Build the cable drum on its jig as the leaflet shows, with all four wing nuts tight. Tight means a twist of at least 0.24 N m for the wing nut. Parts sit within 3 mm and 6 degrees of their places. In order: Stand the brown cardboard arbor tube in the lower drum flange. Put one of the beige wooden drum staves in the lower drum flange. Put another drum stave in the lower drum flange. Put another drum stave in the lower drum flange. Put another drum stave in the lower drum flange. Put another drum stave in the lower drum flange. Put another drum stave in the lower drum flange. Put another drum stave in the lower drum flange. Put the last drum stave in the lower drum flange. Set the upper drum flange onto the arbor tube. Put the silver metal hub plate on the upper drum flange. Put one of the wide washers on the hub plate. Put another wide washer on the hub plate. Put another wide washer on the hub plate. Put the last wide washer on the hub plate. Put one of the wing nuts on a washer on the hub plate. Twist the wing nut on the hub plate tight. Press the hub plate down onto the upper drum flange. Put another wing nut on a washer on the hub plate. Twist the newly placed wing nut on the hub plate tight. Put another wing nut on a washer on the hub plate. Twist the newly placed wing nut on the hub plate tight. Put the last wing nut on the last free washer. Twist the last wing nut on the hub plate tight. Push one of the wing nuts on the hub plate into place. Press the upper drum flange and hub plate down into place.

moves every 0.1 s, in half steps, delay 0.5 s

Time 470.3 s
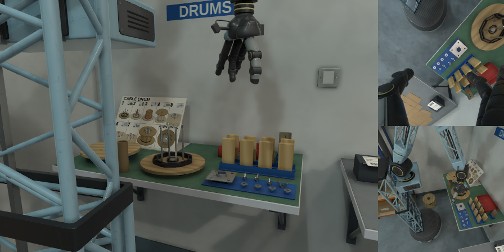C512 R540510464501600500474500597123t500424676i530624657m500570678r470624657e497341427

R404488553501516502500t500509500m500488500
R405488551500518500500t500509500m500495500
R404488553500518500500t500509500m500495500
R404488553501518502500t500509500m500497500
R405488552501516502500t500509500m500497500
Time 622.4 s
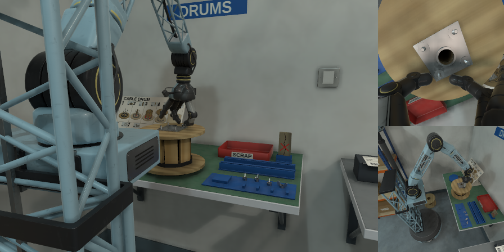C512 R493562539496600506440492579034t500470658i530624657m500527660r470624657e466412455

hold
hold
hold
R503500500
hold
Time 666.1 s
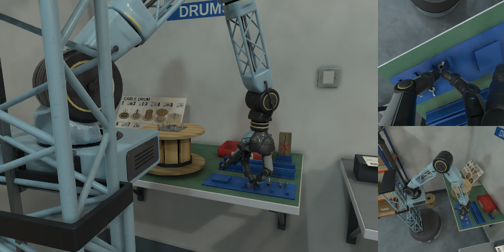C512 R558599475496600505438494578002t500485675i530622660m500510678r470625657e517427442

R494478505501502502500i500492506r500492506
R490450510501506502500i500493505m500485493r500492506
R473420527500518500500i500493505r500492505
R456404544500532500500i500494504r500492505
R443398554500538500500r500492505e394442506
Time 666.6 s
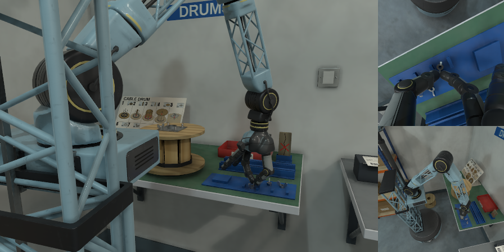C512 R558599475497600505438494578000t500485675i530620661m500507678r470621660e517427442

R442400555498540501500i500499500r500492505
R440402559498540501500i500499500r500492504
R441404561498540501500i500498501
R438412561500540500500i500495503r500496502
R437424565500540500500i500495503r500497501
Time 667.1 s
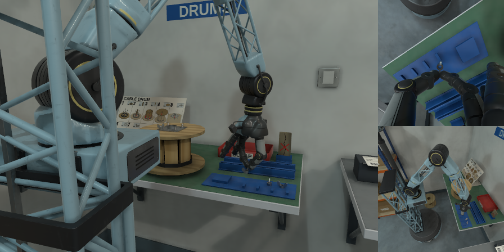C512 R552583481497600506449493586000t500486674i530607671m500507677r470607670e504417440

R429438571498540501500
R421454577498540501500
R416470584500542500500
R410486589500542500500
R408496593500542500500e437520546
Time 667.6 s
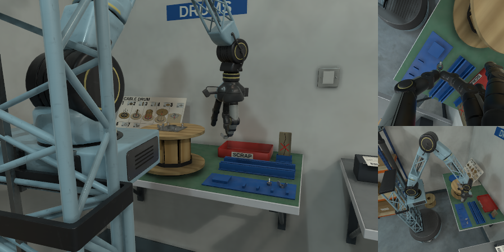C512 R536557497499600507485493599000t500486674i530603673m500507677r470597675e477404438

R408502590500540500500
R421506577500534500500
R448514550501522502500
R473520527501512502500
R490512510
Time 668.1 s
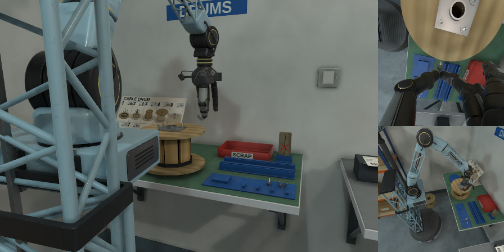C512 R514545518502600507524493597000t500486674i530600674m500507677r470595676e460403442

hold
hold
hold
R503514503498500501500
R505526503494500502500
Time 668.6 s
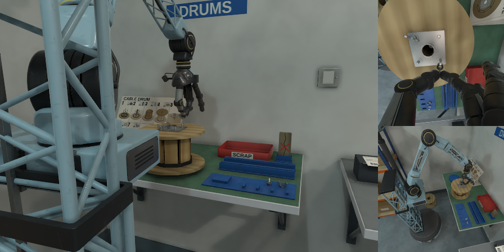C512 R497548536503600505549494587000t500486674i530600675m500507677r470595676e448409453

R504528502
R500520500
R499516498
R500516500
hold
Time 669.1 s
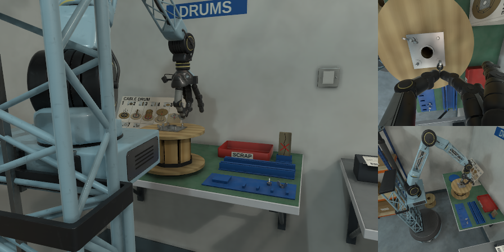C512 R496549536503600506549493587000t500486674i530600675m500507677r470595676e449410454

hold
hold
R502502499t500507498m500489495
Rt500502499m500496498
Rt500499500m500501500
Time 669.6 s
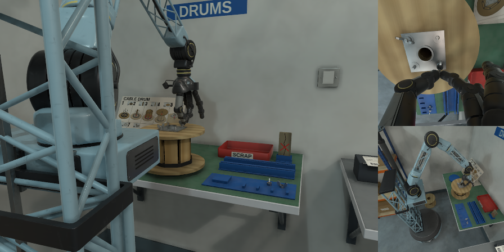C512 R497556537502600503549496587000t500486674i530600675m500506677r470595676e450413458

hold
Rt500499500
Rt500499500m500501500
Rt500497500m500503500
Rt500492500i500508495m500510500r500510495
Rt500486501i500514491m500514500r500519489
Rt500486501i500515490m500515500r500520488
Rt500487501i500514490m500513501r500518488
Ri500511491m500509500r500512491
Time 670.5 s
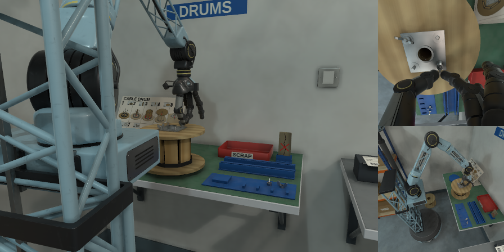C512 R497556537502600503549496587002t500484675i530600675m500509678r470595676e450413458

Rt500496500i500508493m500505500r500507494
Rt500499500r500504497
R503498500502500499500t500502500
R516498497509500495500r500501499
R531498500518500490500
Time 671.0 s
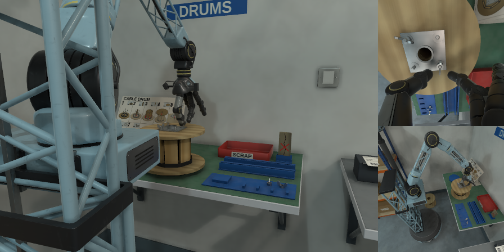C512 R497556537502600503549496587036t500468676i530618663m500527678r470619662e450413458

R542494520522500489500
R540492542520500489500
R514494555512500493500
R485498554
R475500526
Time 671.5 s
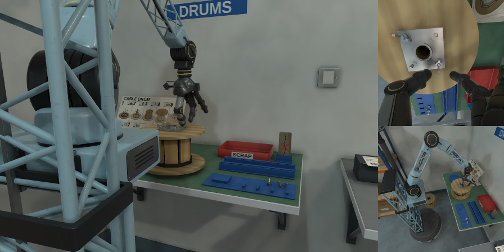C512 R499556537505600508549491587040t500467676i530624657m500530678r470624658e450412457

R482500497502498499500
R492498471503488500500
R492498458503476500500
R481500461500472500500
R464502472498470501500t500496500
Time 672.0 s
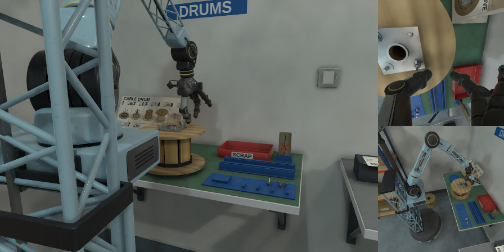C512 R504555547510598519548478585040t500467676i530624657m500530678r470624657e451413458

R454502494498470501500t500496501e501492486
R454502510500470500500t500495501
R462500529500470500500
R478500539500472500500
R497502541500472503500
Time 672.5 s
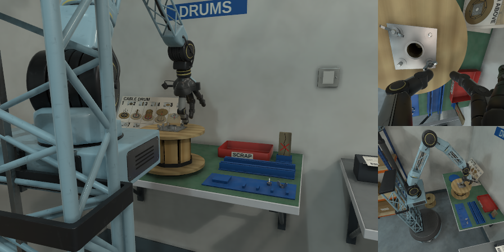C512 R499554541508597522532477592037t500470675i530624657m500530678r470624657e453409452

R512502537501470502500t500502499
R528500521501470502500t500504499
R539500507501472502500t500505499
R538500487501470502500t500505499
R532500469502470499500t500503500
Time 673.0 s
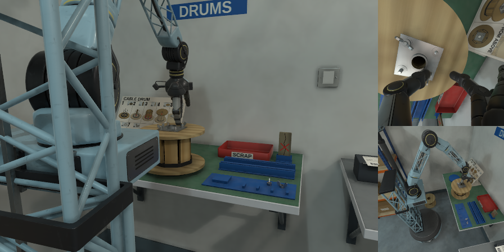C512 R489555546502597522505478597044t500463677i530624657m500530678r470624657e455409452

R512500457500470500500
R492502455500470500500t500497501
R472502463501470502500t500495502
R459502474500470503500t500494502
R454502491498472501500t500494502
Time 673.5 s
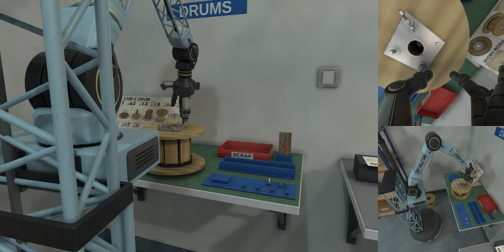C512 R495555548495597522478478595037t500470675i530624657m500530678r470624657e465411453

R455502511500472500500t500496501
R466502525500470500500
R484502534498470501500
R502500534498472501500t500503499
R521500529501472502500t500504499
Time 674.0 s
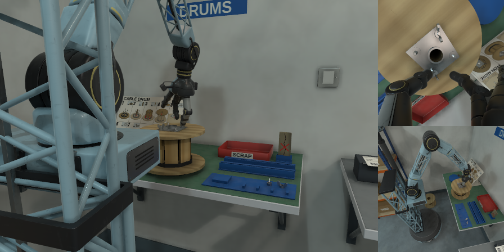C512 R490555539489597520452477585040t500467676i530624657m500530678r470624657e471408447

R535500515501470502500t500504499
R543502496501470502500t500502499e532512505
R535502477501470502500
R525502461500470500500
R509502454500470500500t500496501
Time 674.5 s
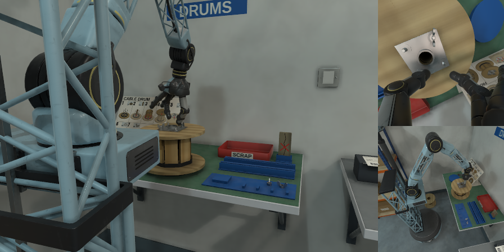C512 R484555546484598515431478569043t500464677i530624657m500530678r470624657e473411451

R492502452500472500500t500494502
R472502459500472500500t500494502
R460502473500470500500t500496501
R459502494498470501500
R463500512498472501500
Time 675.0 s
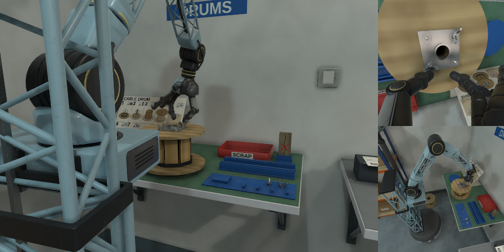C512 R491555543480597511416477549035t500472674i530624657m500530678r470624657e480413451

R477500526498472501500t500502500
R492500535500472500500t500504500
R514502533500470500500t500504500
R530502524500470500500t500503500
R542502507501470502500
